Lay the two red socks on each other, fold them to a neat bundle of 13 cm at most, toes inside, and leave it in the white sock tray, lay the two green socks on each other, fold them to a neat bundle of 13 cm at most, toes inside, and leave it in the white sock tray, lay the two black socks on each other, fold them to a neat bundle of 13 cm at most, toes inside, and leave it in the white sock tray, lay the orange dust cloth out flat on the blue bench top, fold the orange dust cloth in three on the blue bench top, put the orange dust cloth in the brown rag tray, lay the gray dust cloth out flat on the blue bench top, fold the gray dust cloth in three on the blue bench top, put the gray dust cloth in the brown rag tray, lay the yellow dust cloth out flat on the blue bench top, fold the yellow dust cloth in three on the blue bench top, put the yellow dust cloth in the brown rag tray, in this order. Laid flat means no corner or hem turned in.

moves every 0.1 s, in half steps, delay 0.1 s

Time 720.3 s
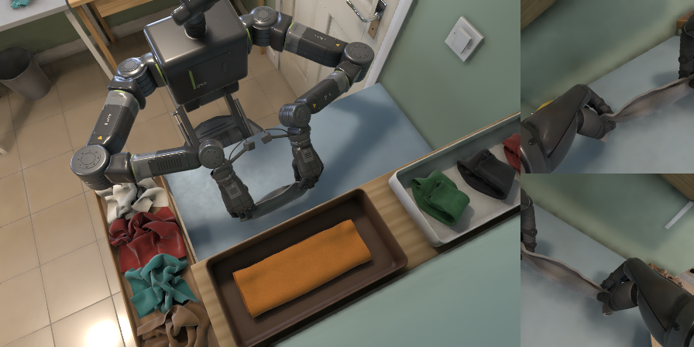C567 R486735325522597492542483411003t519534625i523551626m504552626r489545620l472549609e386689340 L525735344494597478453517587005t514468625i520448626m504448626r488454621l473451609e569702435

hold
hold
hold
Rt500536484
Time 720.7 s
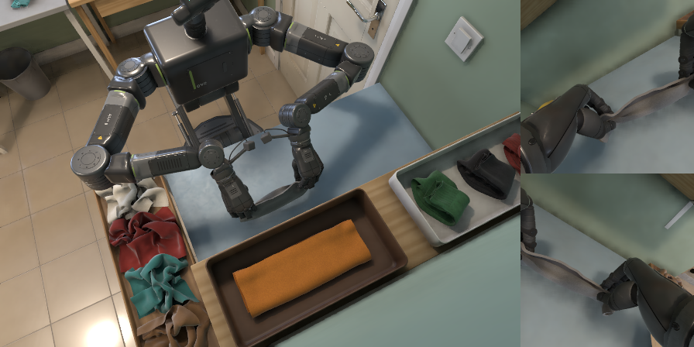C567 R486735325522597492542483411003t519534626i523552626m502551626r489544620l472549609e386689340 L525735344494597477453517587005t514468625i520448626m504448626r488454621l473451609e569702435

R498492502 L500492502
R496478502 L496480502
R494462499e494478503 L494462499
R490446497e493470505 L490446499
R488436497e489468507 L488436499
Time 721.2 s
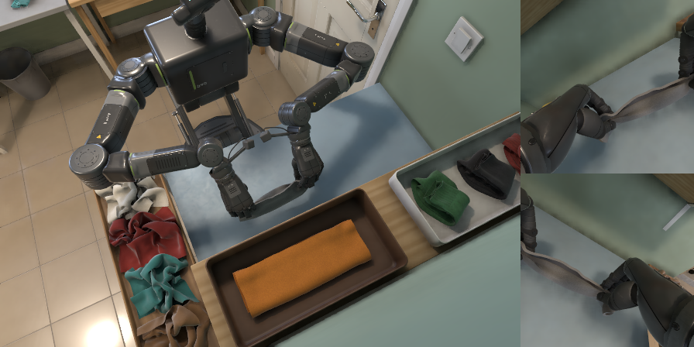C567 R485730324522597492542483411003t519534626i523552626m502551626r489544620l472549609e385685341 L524730344494597477453517587005t514468625i520448626m504448626r488454621l473451609e569699434

R488432497e491470507 L488432501
R488432499e489466509 L488432501
R488434499e491468509 L488434501
R488430499e493474507 L488432499
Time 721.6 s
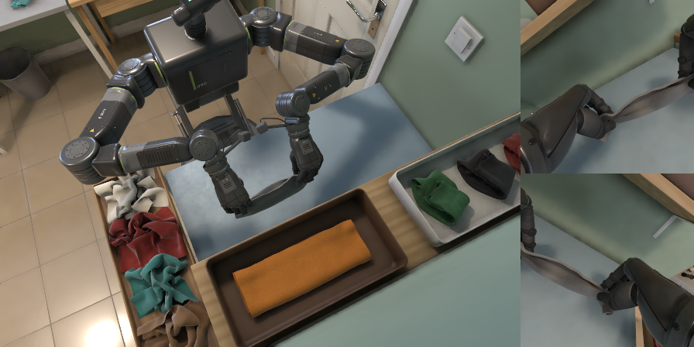C567 R483717324522597492542483411003t519534626i523552626m502551626r489544620l472549609e383679342 L522717344494597478453517587005t514468625i520448626m504448626r488454621l473451609e567691431

R488432499e493474507 L488432501
R488436499 L488436501
R488428499 L488426499
R486434502 L486434502
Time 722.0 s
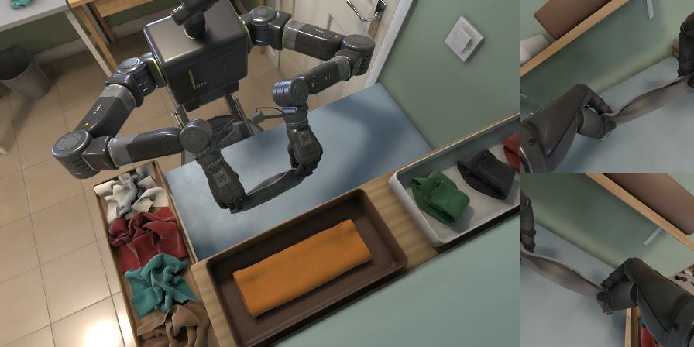C567 R481704323522597492542483411002t519534626i523552626m502551626r489544620l472549609e381674344 L519704343494597477453517587005t514468625i520448626m504448626r488454621l473451609e564684428

R486432500 L488434501
R486432502 L488434501
R485434504 L488432501
R487434507500502500500 L488434503500502500500
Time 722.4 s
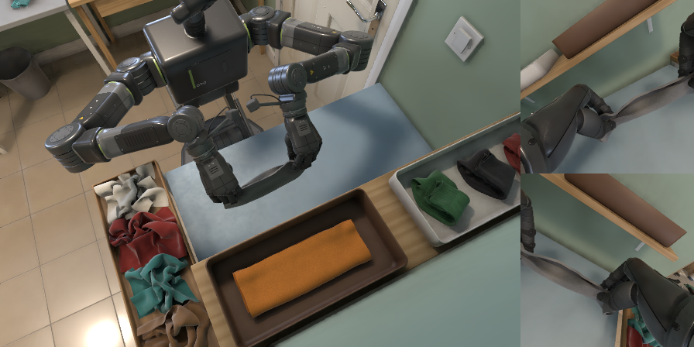C567 R478691323522597492542483411002t519534626i523552626m502551626r489544620l472549609e380669346 L517691343494597478453517587005t514468625i520448626m504448626r488454621l473451609e561678426

R487438507 L490440503
R487448507 L490448503e487468495
R489458505 L492458503e486472499
R493472505 L494470503
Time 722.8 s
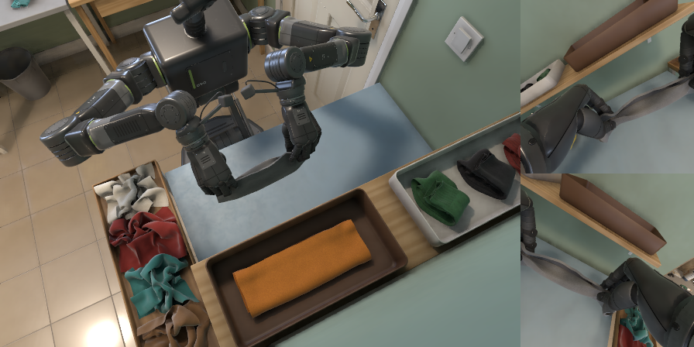C567 R476680324522597492541483410002t519534626i523552626m502551626r489544620l472549609e380665348 L515680343494597478454517587005t514468625i520448626m504448626r488454621l473451609e558671424

R498484504
hold
hold
hold
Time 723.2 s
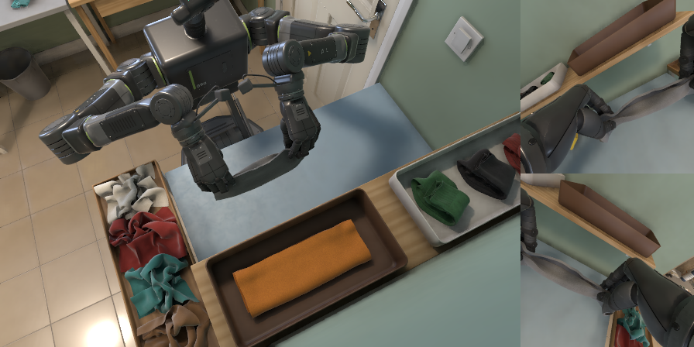C567 R475677324522597492541483410002t519534626i523552626m502551626r489544620l472549609e381664348 L514677343494597478454517587005t514468625i520448626m504448626r488454621l473451609e557670424

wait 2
R500492502 L500492502
R498480504498502500500e502488502 L500480504e495500493
R497466506e504478504 L499466506498502498500e491494491
R497456506498500500500e503468506 L497456506e488486495
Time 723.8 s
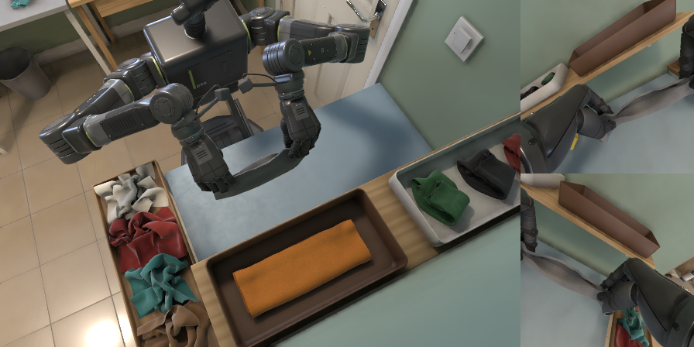C567 R475675324522597491540483410002t519534626i523552626m502551626r489544620l472549609e381662348 L514675343494597478454517587005t514468625i520448626m504448626r488454621l473451609e556670423

R498450504e505466507 L497450506e487476495
R500446502e505462507 L500446504e484470496
R500446502e505460507 L502446502e486468499
R500446502e503456508 L500448500e486464499
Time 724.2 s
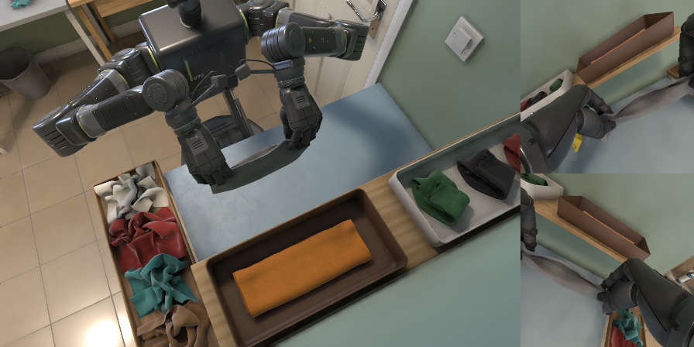C567 R475666325522597491541482410002t519534626i523552626m502551626r489544620l472549609e382656350 L514666344494597477455518587005t514468625i520448626m504448626r488454621l473451609e554666423

R500450502e501456508 L500452502e488464501
R500454502e501456508 L500454502e490464503
R500452502e501456508 L502452502e490464501
R500456502e501460506 L500456502e490466501
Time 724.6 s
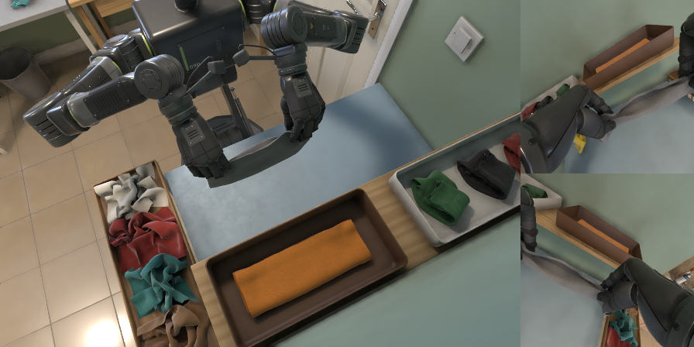C567 R475656325522597491541482410002t519534626i523552626m502551626r489544620l472549609e382647351 L514656343494597477455518587005t514468625i520448626m504448626r488454621l473451609e552658423

R500460500e502462504 L500458502e492468501
R500454500e502458504 L502454502e492464501
R500450502e501454506 L502452502e492462499
R500452502e502456504 L502452502e490462499
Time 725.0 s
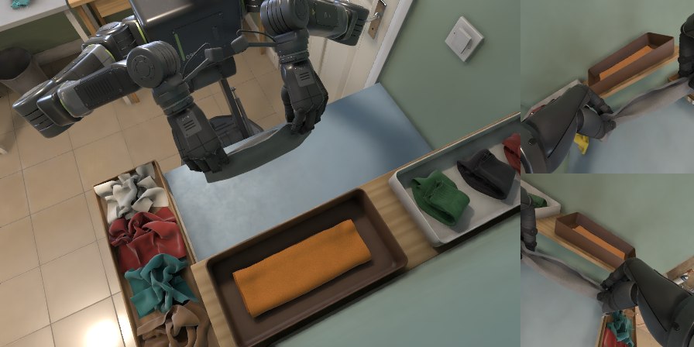C567 R475646324522597491541482410002t519534626i523552626m502551626r489544620l472549609e382636353 L514647343494597477455518587005t514468625i520448626m504448626r488454621l473451609e549649423

R500454502e504458504 L500452502e490464497
R500456502e504462502 L500456502e492468497
R500460502e502464502 L500462502e492470497
R500462502e502464500 L502464502e494472497
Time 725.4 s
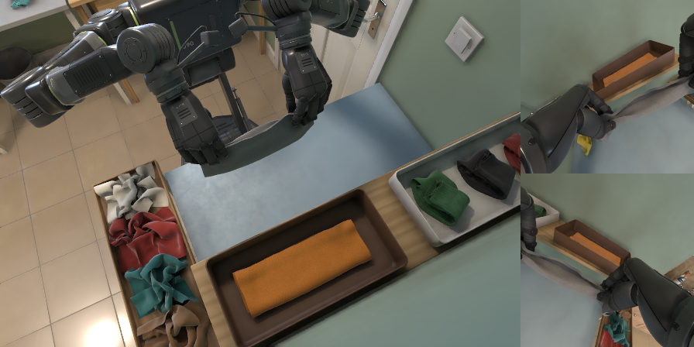C567 R475639324522597491541482410003t519534626i523552626m502551626r489544620l472549609e383630353 L514639343494597477455518587005t514468625i520448626m504448626r488454621l473451609e548644423

R500458502e504460500 L502458502e493470493
R500454502500500500500e504458500 L502456502e491470491
R500460502e502462498 L500458502e491472491
R500472502e502472496 L500472502e493482491
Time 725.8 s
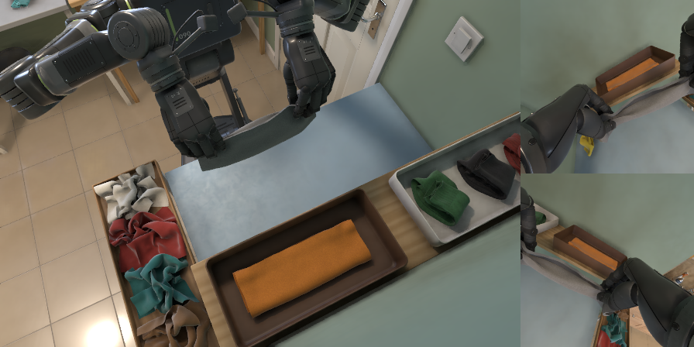C567 R475631324522597491541482410003t519534626i523552626m502551626r489544620l472549609e383623354 L514631343494597477455518587005t514468625i520448626m504448626r488454621l473451609e547638422

R500484502 L500482502500500500500e493494491
R500492502 Le495504493
hold
hold
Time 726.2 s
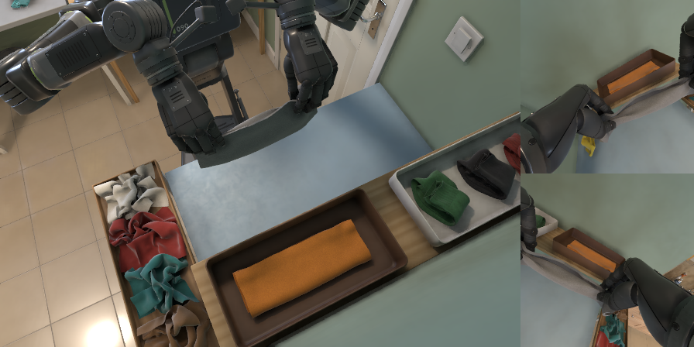C567 R475628324522597491541483410003t519534626i523552626m502551626r489544620l472549609e383619353 L514628343494597477455518587005t514468625i520448626m504448626r488454621l473451609e546636420

hold
hold
hold
B501500500
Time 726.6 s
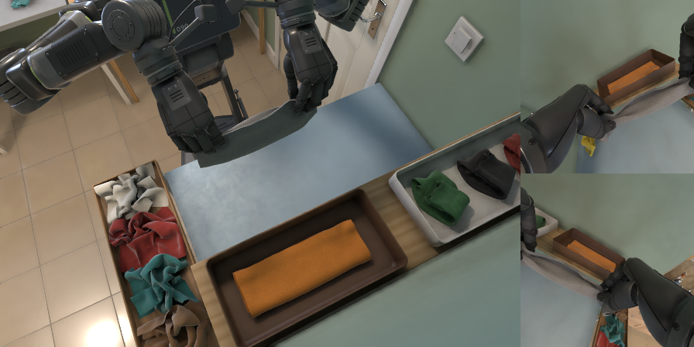C567 R475627324522597491541482410003t519534626i523552626m502551626r489544620l472549609e383619353 L514627343494597477455518587005t514468625i520448626m504448626r488454621l473451609e546636420

B508497500
R500498502 B520491499
B532486498
B536485498
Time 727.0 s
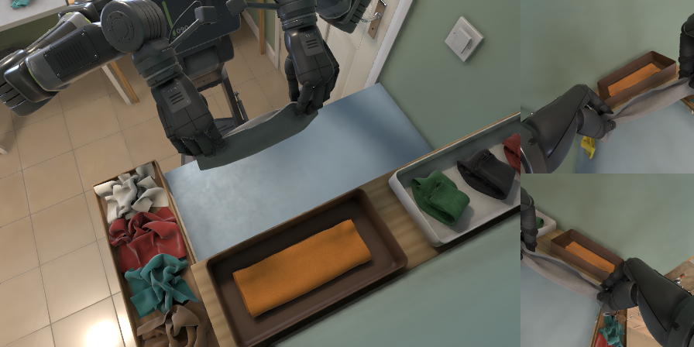C567 R476626320522597490541482410003t519534626i523552626m502551626r489544620l472549609e383619349 L515627339494597476455519587005t514468625i520448626m504448626r488454621l473451609e546636416

B533486498
B522491499
hold
R497484532498500500500
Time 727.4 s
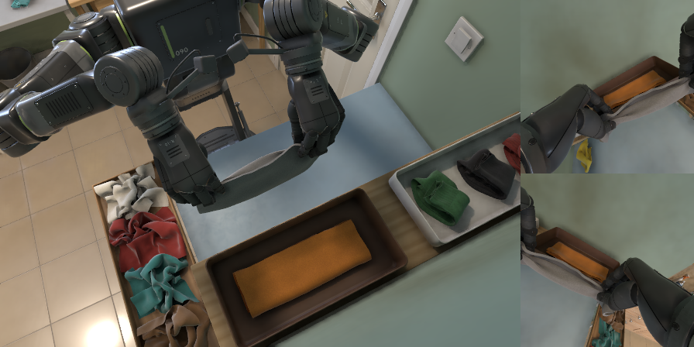C567 R476629301522597492540484410003t519534626i523552626m502551626r489545620l472549609e384619335 L515629319494597479455517588005t514468625i520448626m504448626r488454621l473451609e547636401

hold
R501494506
hold
hold
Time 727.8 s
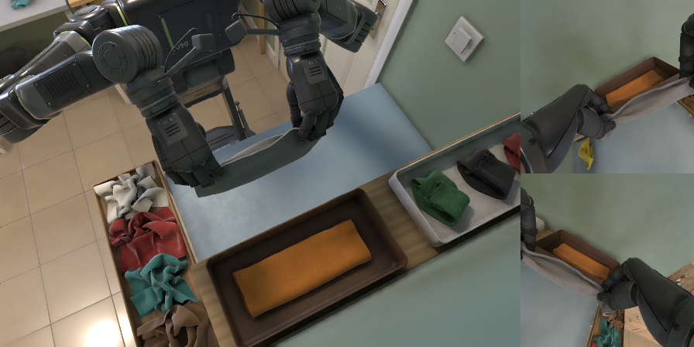C567 R476627307522597491540482410003t519534626i523552626m502551626r489544620l472549609e384619335 L515627325494597477455518587005t514468625i520448626m504448626r488454621l473451609e547636401

hold
hold
L499494514500500500500
hold
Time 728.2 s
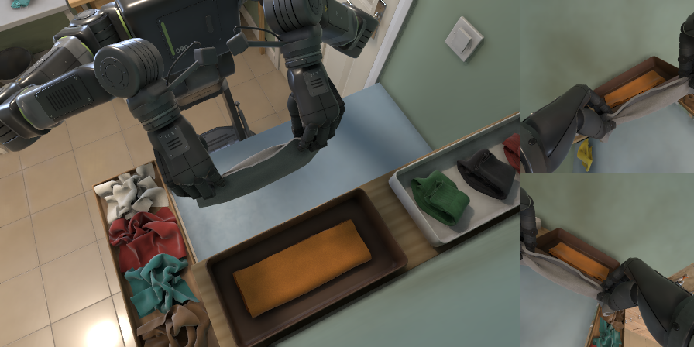C567 R476628304521597491540483410003t519534626i523552626m502551626r489544620l472549609e384619335 L515628323494597478455517588005t514468625i520448626m504448626r488454621l473451609e547636401

hold
hold
hold
hold
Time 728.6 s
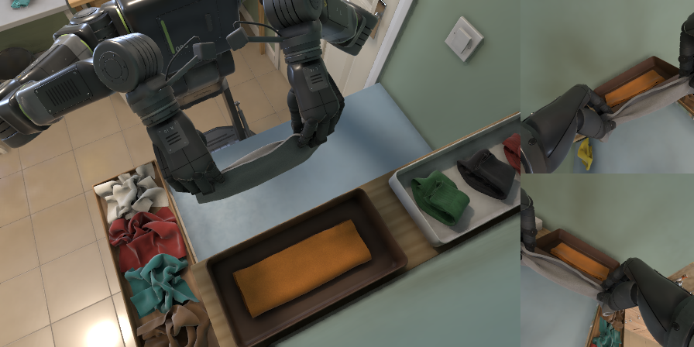C567 R476627305521597491540483410003t519534626i523552626m502551626r489544620l472549609e384619335 L515628324494597478455517588005t514468625i520448626m504448626r488454621l473451609e547636401

hold
hold
hold
hold
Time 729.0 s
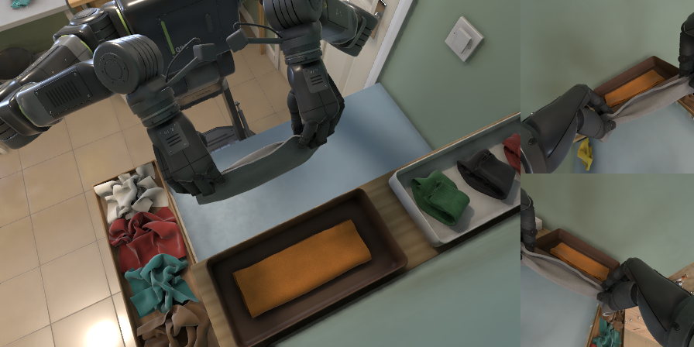C567 R476627305522597491540483410003t519534626i523552626m502551626r489544620l472549609e384619335 L515627324494597478455517588005t514468625i520448626m504448626r488454621l473451609e547636401

R502498500 L502498500
R507498489498500498500 L507498489498500500500
R515498473496500498500 L515498475496500500500
R523498458494500495500 L525498458492498499500
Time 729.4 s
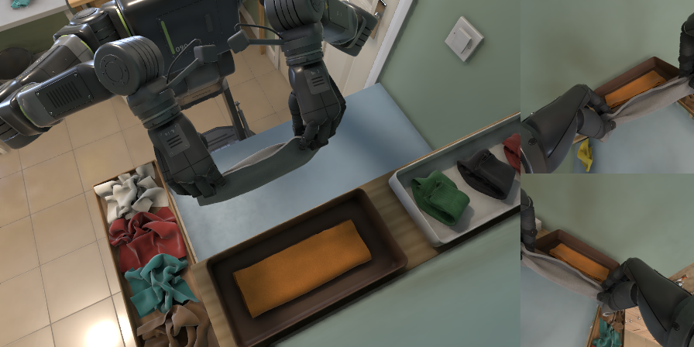C567 R477627302522597490540482410003t519534626i523552626m502551626r489544620l472549609e385619335 L516627321494597477455518587005t514468625i520448626m504448626r488454621l473451609e546636401

R530498447492502495500 L530496447490498499500
R532498443493502493500 L532496443490498499500
R530496443493502493500 L534496445490498499500
R528496447493502493500 L532496449490498497500
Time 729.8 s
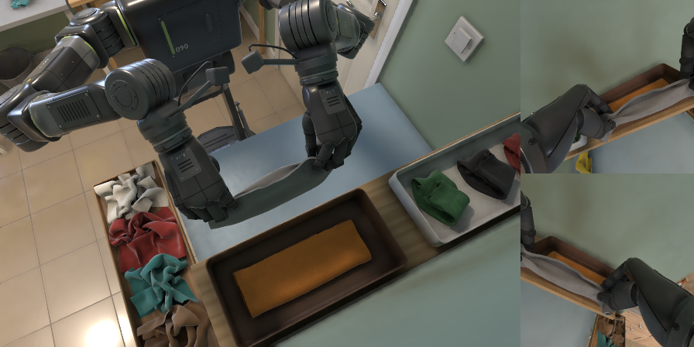C567 R484627291526596486538477411002t519534626i523552626m502551626r489545620l472549609e391620334 L523627309495596471454523586005t514468625i520448626m504448626r488454621l473451609e544636399

R528496449491502493500 L530496449490498497500
R527498451491502493500 L527496451488498499500
R525498450491502493500 L527498453488498499500
R525502452493502493500 L527502453490498499500
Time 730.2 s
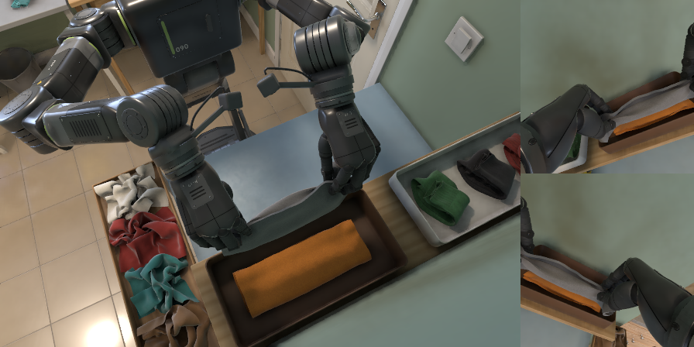C567 R489627281529594482536471411002t519534625i523552626m502551626r489545620l472549609e395621333 L528627300496594466453529584005t514467625i520448626m504448626r488454621l473451609e542636397

R525504452491502493500 L527504453490498497500
R525508450491502493500 L525508450488498497500
R525512452491502493500 L525510452488498497500
R523516454493504493500 L525516456488498499500
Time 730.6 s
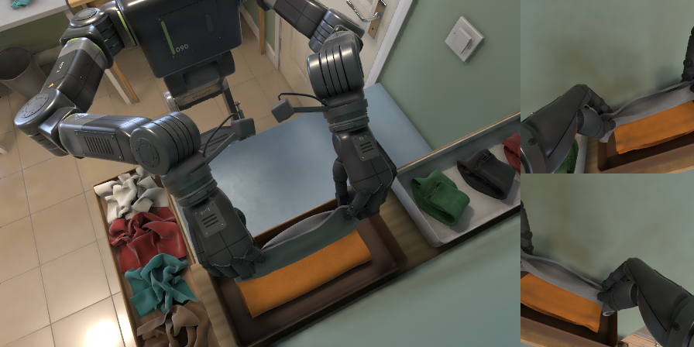C567 R494629270533591477534465413002t519534625i523552626m502551626r489545620l472549609e401623333 L533629289498592460453534581004t514467625i520447626m504447626r488454621l473451609e538636394

R522516460493502493500 L524516460488498499500
R518518464493502493500 L520520466490498499500
R515520471492502495500 L515520471492498499500
R512520479 L512522479
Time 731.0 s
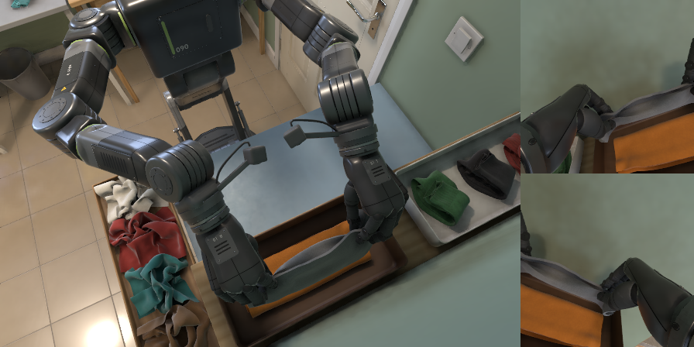C567 R498633262536589472532460414002t519534625i523552626m502551626r489545620l472549609e407626333 L538633281499589454452540578004t514467625i520447626m504447626r488454621l473451609e535637392

R510522485496502498500 L510522483496498498500
R507526489 L507526489
R505530488498500498500 L507528491496498500500
R505530490498500498500 L507532493e502512500
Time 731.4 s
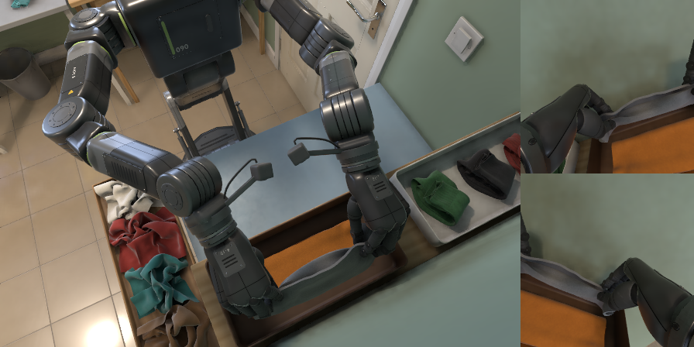C567 R501639258537588470530458414002t519534625i523552626m502551626r489545620l472549609e410630333 L540639276500588452452542577004t514467625i520447626m504447626r488454621l473451609e533640391

R505532492 L505532492
R502530496 L504528496498500500500
R502528500 L502526500
R498522504 L500524504
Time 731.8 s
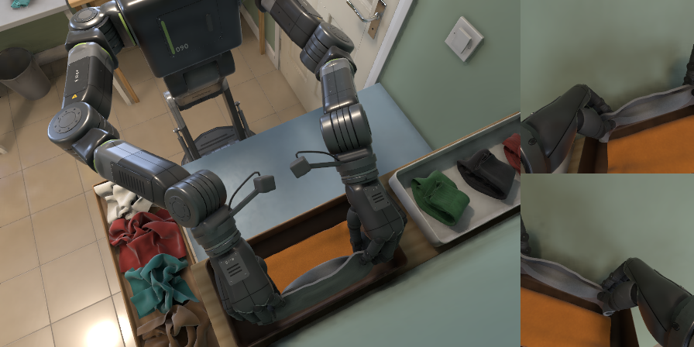C567 R502645256537588470530458414002t519534625i523552626m502551627r489545620l472549609e410633332 L541645275500587451452542577004t514467625i520447626m504447626r488454621l473451609e534643391

R497518508 L497520508500500500500
R495516510500500500500 L495518510502500500500
R495518512502500502500 L495516512504500500500
R495516512504498504500 L495516513504502500500
